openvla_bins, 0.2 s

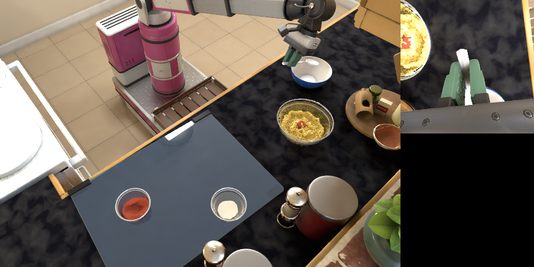R 304 -243 1045, -33 76 56, -57 -64 52, 11. Camera 1790, -4 -60 -80

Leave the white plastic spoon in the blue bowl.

129 127 130 129 128 128 0
